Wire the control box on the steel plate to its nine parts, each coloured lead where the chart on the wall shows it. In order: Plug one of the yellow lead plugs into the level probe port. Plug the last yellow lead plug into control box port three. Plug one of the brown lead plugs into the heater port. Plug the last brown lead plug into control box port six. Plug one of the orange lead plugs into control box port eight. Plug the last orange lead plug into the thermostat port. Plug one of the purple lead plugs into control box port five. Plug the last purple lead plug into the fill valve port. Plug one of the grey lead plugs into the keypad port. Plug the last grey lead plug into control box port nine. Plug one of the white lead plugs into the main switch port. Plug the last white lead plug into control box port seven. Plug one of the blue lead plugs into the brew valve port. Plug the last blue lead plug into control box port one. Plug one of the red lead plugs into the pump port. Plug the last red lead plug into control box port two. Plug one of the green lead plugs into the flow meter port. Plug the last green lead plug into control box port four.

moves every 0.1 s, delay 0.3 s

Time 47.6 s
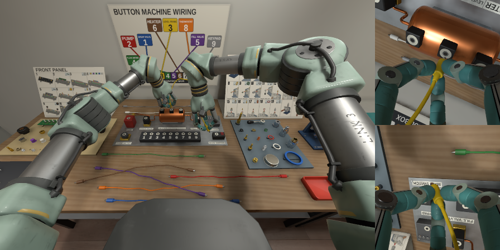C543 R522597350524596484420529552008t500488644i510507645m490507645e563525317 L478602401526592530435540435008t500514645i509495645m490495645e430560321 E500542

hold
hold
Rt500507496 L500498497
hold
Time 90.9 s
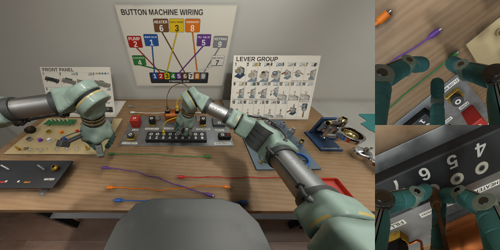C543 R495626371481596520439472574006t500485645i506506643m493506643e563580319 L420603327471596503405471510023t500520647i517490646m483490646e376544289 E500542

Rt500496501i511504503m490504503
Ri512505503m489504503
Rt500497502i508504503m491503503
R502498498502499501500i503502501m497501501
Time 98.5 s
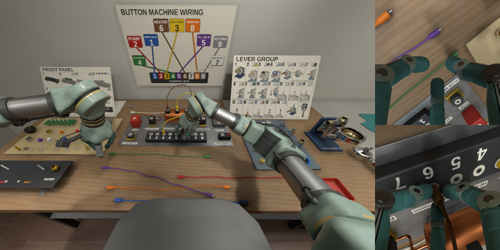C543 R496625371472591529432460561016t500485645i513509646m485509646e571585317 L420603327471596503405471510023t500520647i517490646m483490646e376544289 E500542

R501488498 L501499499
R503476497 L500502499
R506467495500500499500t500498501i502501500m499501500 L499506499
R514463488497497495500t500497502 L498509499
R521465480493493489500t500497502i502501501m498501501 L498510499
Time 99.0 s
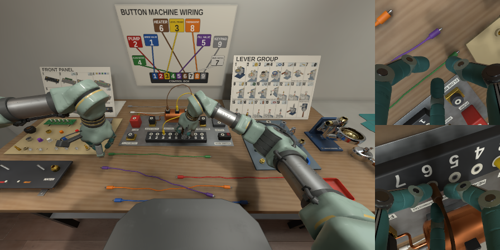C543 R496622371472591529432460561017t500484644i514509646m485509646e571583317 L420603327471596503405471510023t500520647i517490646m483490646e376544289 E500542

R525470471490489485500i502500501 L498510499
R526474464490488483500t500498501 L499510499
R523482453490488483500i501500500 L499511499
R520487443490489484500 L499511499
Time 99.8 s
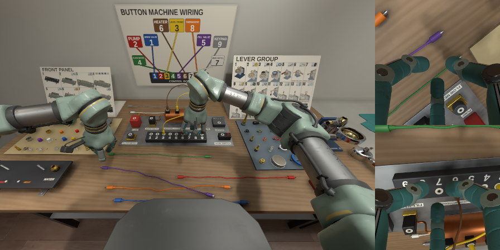C543 R507607352492599512415487552023t500480647i517510647m483510647e576564320 L418610327471596503405471510023t500520647i517490646m483490646e375548288 E500542

R513498432491491486500 L498510499
R513499432491491486500 L498511499
R513500432491490485500 L498511499
R512505435491490486500 L498510499
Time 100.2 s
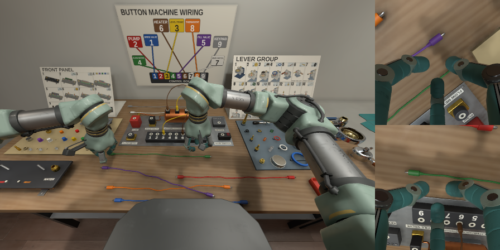C543 R512606330507600502410505542024t500480647i517510647m483510647e577558320 L417614327471596503405471510023t500520647i517490646m483490646e375550288 E500542

R510520445493492488500 L498510499
R508534459495495492500 L498510500
R505541476 L499508500
R503536488 L500506499
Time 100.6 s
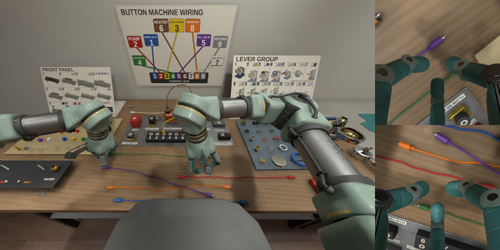C543 R516607308523597495408523531024t500480647i517510647m483510647e573556321 L416618327471596503405471510023t500520647i517490646m483490646e374553288 E500542

R501523496 L501503499
R501511498
hold
hold
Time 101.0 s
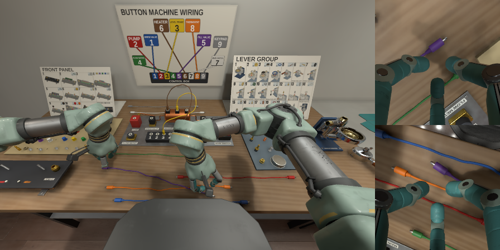C543 R518620300528596492408529527024t500480647i517510647m483510647e569566321 L416621327471596503405471510023t500520647i517490646m483490646e374555287 E500542

hold
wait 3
L501498500
hold
hold
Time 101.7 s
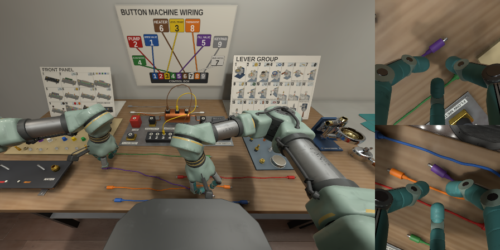C543 R518621300528596492408529527024t500480647i517510647m483510647e569567321 L416621327471596503405471510023t500520647i517490646m483490646e374555287 E500542

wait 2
L512498482500499500500
L524498465500498500500
L534498451500497500500
L536499448500496500500
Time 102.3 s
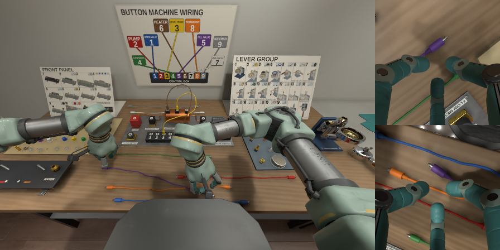C543 R518621300528596492408529527024t500480647i517510647m483510647e569567321 L416621327471596503405471510023t500520647i517490646m483490646e374555287 E500542

L530499455
L523499465500497500500
L513499479
L507499489
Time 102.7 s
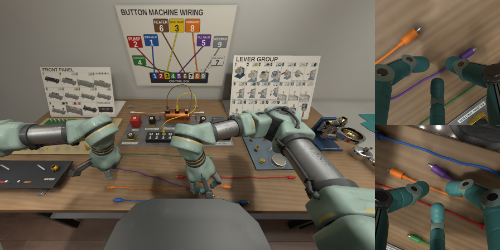C543 R518621300528596492408529527024t500480647i517510647m483510647e569567321 L425621313471596503405471506023t500520647i517490646m483490646e376556290 E500542

hold
hold
hold
L499506497499499500500
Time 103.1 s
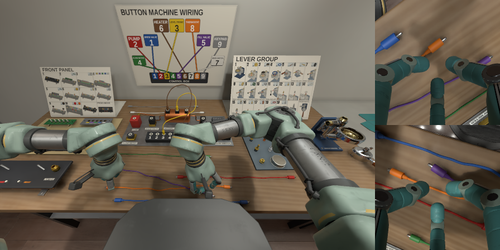C543 R518621300528596492408529527024t500480647i517510647m483510647e569567321 L430621306471596502404471505023t500520647i517490646m483490646e378558292 E500542

L498515495499498500500
L496522494499497500500
L496524493
L497521495500498501500
L499518496
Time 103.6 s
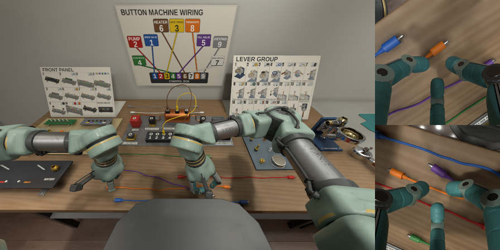C543 R518621300528596492408529527024t500480647i517510647m483510647e569567321 L429624305471596501404471504023t500520647i517490646m483490646e378559292 E500542

L500514498
L500510499
L498506499
L495503499
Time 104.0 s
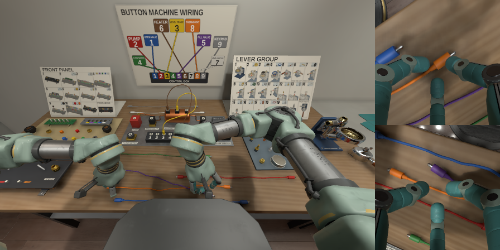C543 R518621300528596492408529527024t500480647i517510647m483510647e569567321 L428631304470596500404470502023t500520647i517490646m483490646e378564291 E500542

L493503499
L492503499500500499500
L493503499t500502501
Li497502500m503502500
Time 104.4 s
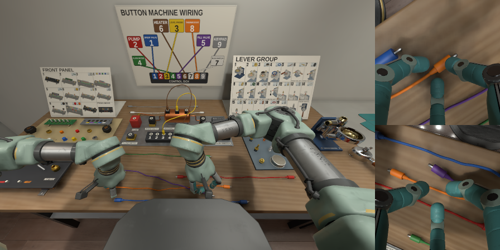C543 R518621301528596492408529527024t500480647i517510647m483510647e569567322 L427633304470595500405470502023t500519646i517490646m483490646e377566291 E500542

Lm504502500
L499501499i497502501
Li496502500m504502500
Lt500501501i499500500m501500500
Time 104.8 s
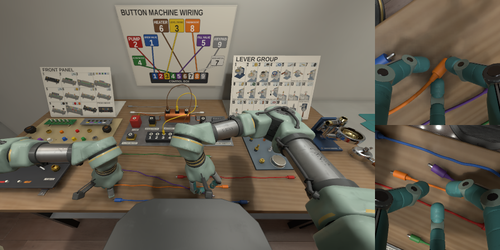C543 R518621301528596492408529527024t500480647i517510647m483510647e569567321 L425633304470596500404470502020t500519646i515491646m485491646e376565288 E500542

Lt500497499i496503497m505503497
Lt500496499i495503497m505503497
hold
L500500499
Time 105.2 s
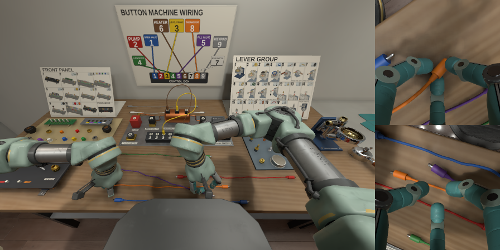C543 R518621301528596492408529527024t500480647i517510647m483510647e569567321 L425633304470596500404470502016t500519646i513492646m487492646e375565288 E500542

Lt500497499
Lt500496499i496503498m506504497
L500496499t500495498i494504497m507505496
L501492499
L505484499t500494497i492505495m508506495
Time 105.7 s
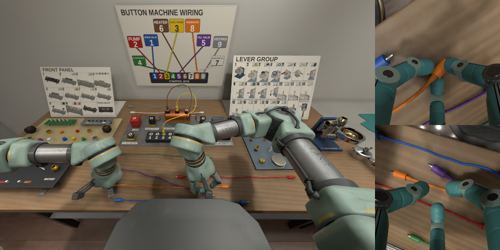C543 R518621301528596492408529527024t500480647i517510647m483510647e569567321 L425633304470596500405470502014t500518645i511493645m488493646e375565288 E500542

L509479499t500493497i491504495m509506495
L509481499t500493498i490504495m510505495
Lt500493497i489505494m512505494
L503495499t500492496i488505493m513506493
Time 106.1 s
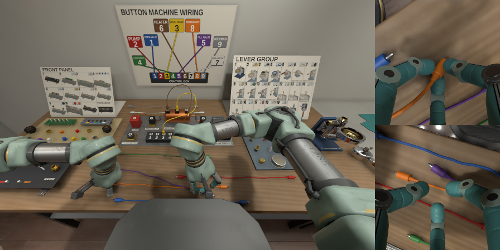C543 R518621300528596492408529527024t500480647i517510647m483510647e569567321 L425632304471596500404471502010t500516644i511495645m489494645e375564288 E500542

Lt500492496i487506493
hold
hold
R490499500500498500500 L488495500i487505493
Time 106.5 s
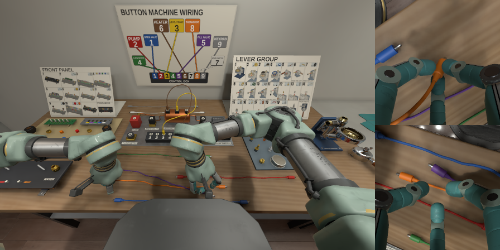C543 R518621300528596492408529527024t500480647i517510647m483510647e569567321 L427627304471596500404471502009t500514644i510495644m490495645e377562290 E500542

R480498501500496500500 L474493500m513506493
R470498502500494500500 L462490500
R467497501500494500500 L458490499
R467497501500494500500e467498502 L458489500
R468498502500494500500e468499501 L459489500
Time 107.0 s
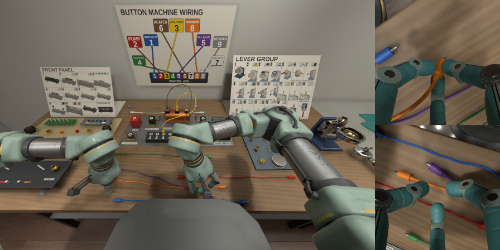C543 R515621301528596493408529526024t500480647i517510647m483510647e566567322 L424627304471596500404471502009t500514644i510495645m490494645e374561287 E500542

R468498503500495500500 L459488501500499501500
R468498503500494501500 L459488500
R467497502500494501500 L459487500
R467497502500494501500 L459486500
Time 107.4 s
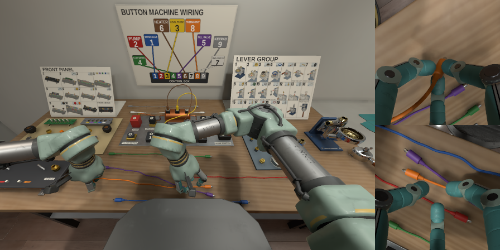C543 R505620302529595494406530519024t500480647i517510647m483510647e556565323 L411623305471596500404471502009t500514644i510495645m490494645e366558274 E500542

R467497502501494500500 L460485499
R468497502501495500500 L460484499m513505493
R468497501501494500500 L461482499
R468497502500495501500 L461481500
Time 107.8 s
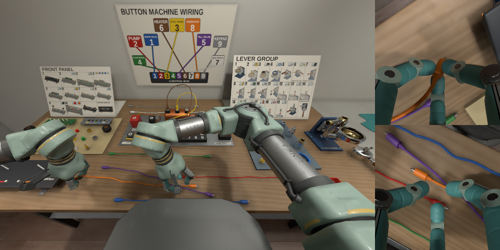C543 R494620303529596496405529513024t500480647i517510647m483510647e545564322 L397620305471596499404471501009t500514644i510495645m490494645e361555261 E500542

R468498502500494501500 L462480500
R469498502500495501500 L463481499
R473498501500495500500 L469483499
R480498501500496500500 L476486499i486504493m514505493
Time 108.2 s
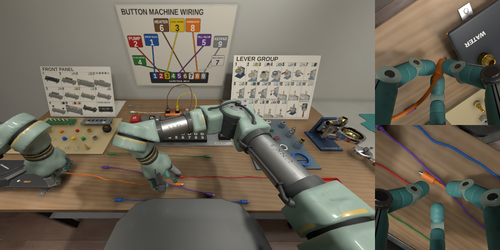C543 R483619304530596498405530507024t500480647i517510647m483510647e534561321 L384615305471596500404471501009t500514644i510495645m490494645e358554250 E500542

R488498500 L486491499
hold
Li486505492
Lm514505492
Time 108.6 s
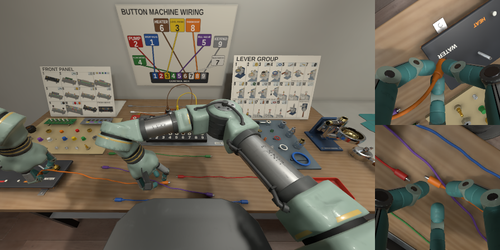C543 R474619305530595499405530502024t500480647i517510647m483510647e526559318 L373610305471596500404471501009t500514644i510494645m490494645e357554244 E500542

hold
hold
hold
hold
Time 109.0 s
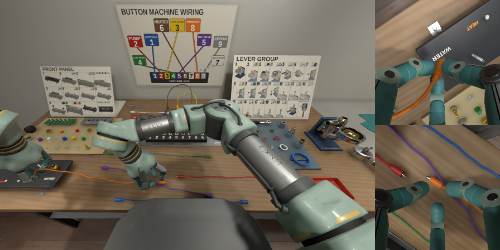C543 R472619305529596500404529501024t500480647i517510647m483510647e524559318 L371609305470596500404470501009t500514644i510494645m490494645e357554243 E500542

hold
hold
R523495501 L513482501502499501500
R545490502 L524466503505498501500
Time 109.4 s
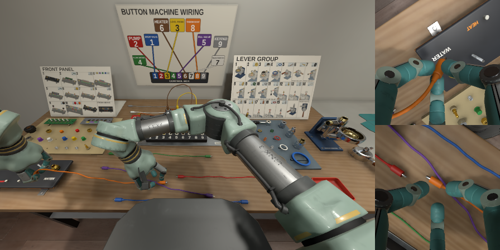C543 R472619305529596500404529501024t500480647i517510647m483510647e524559318 L371609305470596500404470501009t500514644i510494645m490494645e357554243 E500542

R564486504 L535452506507497502500
R571485504 L538449506507496503500
R571485503 L538449506506496503500e508476531
R570485503e566493506 L537449506506496503500t500494497e509468531
R569485503 L537449506506496503500e511460530
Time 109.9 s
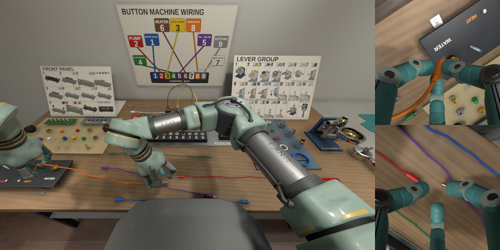C543 R483617306529596500404529501024t500480647i517510647m483510647e535558321 L377601307470595503405470498009t500514644i510494645m490494645e358553246 E500542

R569485504 L537449505506496503500i485505491e515456530
R570485504 L538449505506496503500e517452527
R570485504 L538449505506497503500e521448524
R570485503 L539449506507498502500e524446520
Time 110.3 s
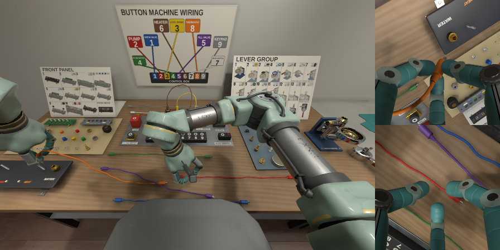C543 R505613307529596500404529501024t500480647i517510647m483510647e557556323 L388585309466594509406467492009t500514644i510494645m490494645e360544256 E500542

R570485503 L539450506507499501500e526446515
R570485503 L539450505506500500500i485504492e527449513
R570485503 L539451504506502499500m515505492e527455512
R569485503 L540451504506503498500
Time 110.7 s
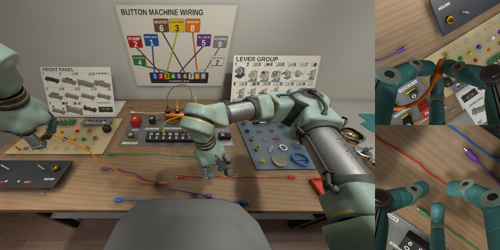C543 R528608309529596500404529501024t500480647i517510647m483510647e580552320 L400569311462592514408464486009t500514644i509494645m490494645e366528264 E500542

R567485503 L541452505506504498500
R557488502 L541452505506503498500
R544490501 L541453505506503498500
R527494500 L541453505507503498500
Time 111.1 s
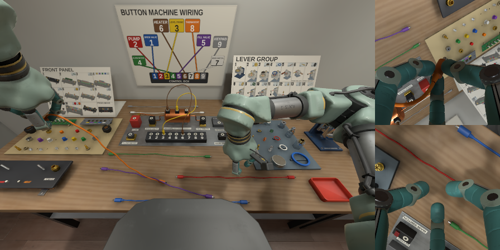C543 R550604310529596500404529501024t500480647i517510647m483510647e603546309 L412553314463591521407466484009t500514644i509494645m490494645e374512267 E500542

L540453505507504498500
L540453505506504498500i485505491
L540453505506504498500
L541453505506504498500
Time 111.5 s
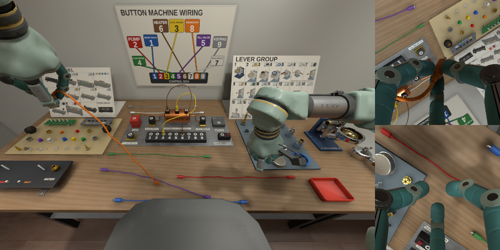C543 R566600311529596500404529501024t500480647i517510647m483510647e617542298 L426538316466590528406469485009t500514644i509494645m490493645e383501271 E500542

L540454504506503499500
L534460503506503499500
L526469502
L515481501503502499500
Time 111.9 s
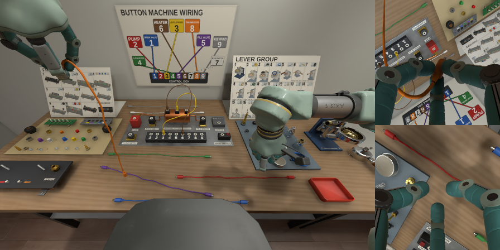C543 R567600311529596500404529501024t500480647i517510647m483510647e618542297 L439523318469588536405472487009t500514644i509494645m490493645e395491272 E500542

L506491500
hold
hold
hold
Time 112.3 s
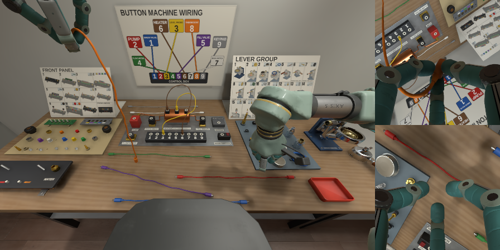C543 R567600311529596500404529501024t500480647i517510647m483510647e618542297 L449512319471586541404473489009t500514644i509494645m490493645e404484272 E500542

hold
Lt500495498
hold
L498499498
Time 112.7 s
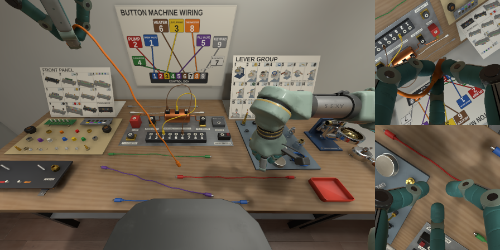C543 R567600311529596500404529501024t500480647i517510647m483510647e618542297 L449512320472586542404474489009t500514644i509494645m490493645e404484272 E500542

hold
hold
hold
hold
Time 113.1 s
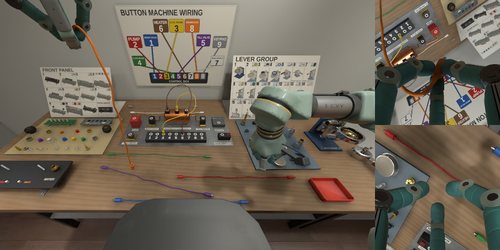C543 R567600311529596500404529501024t500480647i517510647m483510647e618542297 L449512319472586542404474489009t500514644i509494645m490494645e404484271 E500542

Li484504491
hold
hold
Lm515504491
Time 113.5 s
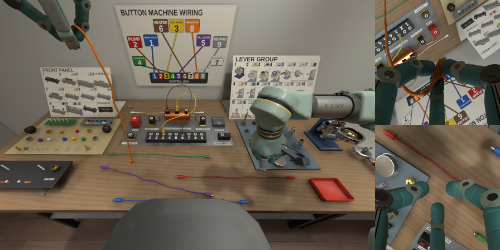C543 R567600311529596500404529501024t500480647i517510647m483510647e618542297 L449512319472586542404474489009t500514644i509494645m490494645e404484271 E500542

hold
hold
hold
hold
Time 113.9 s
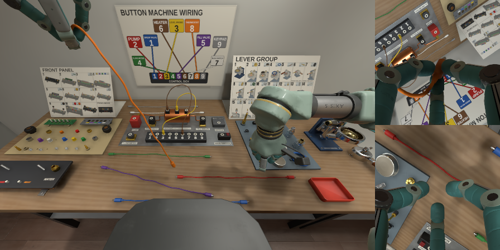C543 R567600311529596500404529501024t500480647i517510647m483510647e618542297 L449512319472586542404474489009t500514644i509494645m490493645e404484271 E500542

hold
Lm515504492
hold
hold
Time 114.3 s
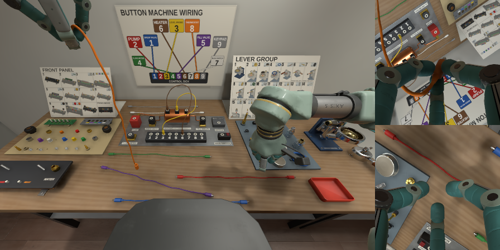C543 R567600311529596500404529501024t500480647i517510647m483510647e618542297 L449512319472586542404474489009t500514644i509494645m490493645e404484271 E500542

hold
hold
hold
hold
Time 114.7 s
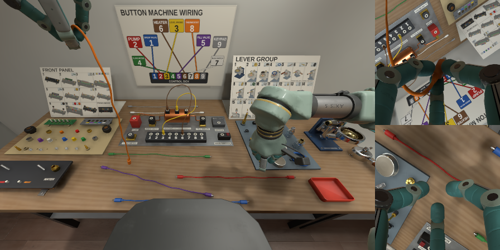C543 R567600311529596500404529501024t500480647i517510647m483510647e618542297 L449512319472586542404474489009t500514644i509494645m490493645e404484271 E500542

hold
hold
hold
hold
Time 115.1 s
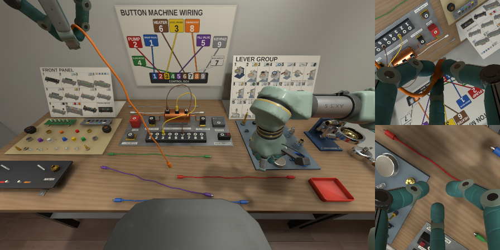C543 R567600311529596500404529501024t500480647i517510647m483510647e618542297 L449512319472586542404474489009t500514644i509494645m490493645e404484271 E500542

hold
hold
hold
hold
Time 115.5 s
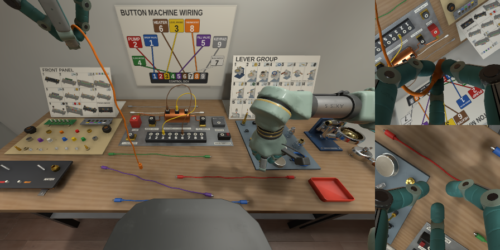C543 R567600311529596500404529501024t500480647i517510647m483510647e618542297 L449512319472586542404474489009t500514644i509494645m490493645e404484271 E500542

hold
hold
hold
hold
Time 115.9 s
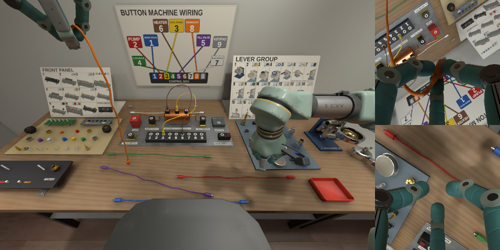C543 R567600311529596500404529501024t500480647i517510647m483510647e618542297 L449512319472586542404474489009t500514644i509494645m490493645e404484271 E500542

hold
hold
hold
hold
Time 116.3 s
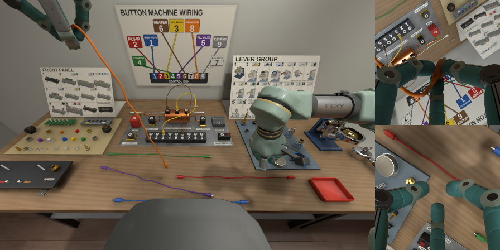C543 R567600311529596500404529501024t500480647i517510647m483510647e618542297 L449512319472586542404474489009t500514644i509494645m490493645e404484271 E500542

hold
hold
hold
hold
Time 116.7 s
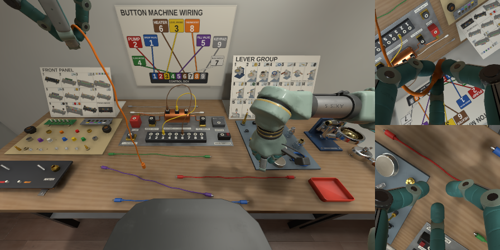C543 R567600311529596500404529501024t500480647i517510647m483510647e618542297 L449512319472586542404474489009t500514644i509494645m490493645e404484271 E500542

hold
hold
hold
hold
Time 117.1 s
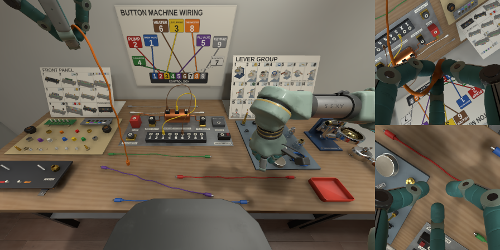C543 R567600311529596500404529501024t500480647i517510647m483510647e618542297 L449512319472586542404474489009t500514644i509494645m490493645e404484271 E500542

hold
Li483504490
hold
hold
